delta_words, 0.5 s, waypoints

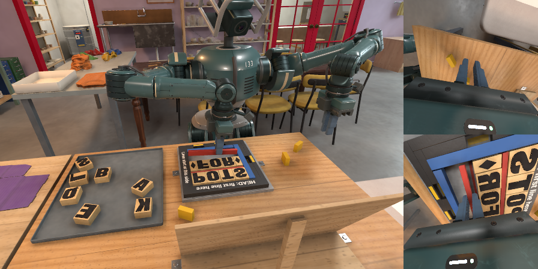R 47 426 636, -8 100 -1, 15 0 -99, 9. L 408 367 654, 1 100 0, 15 0 -99, 14. Base. Camera 482, -1 50 87, 100 2 0

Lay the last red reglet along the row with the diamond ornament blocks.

R right 2 down 21 away 1 tipright 4 close 9 L right 0 B500500500
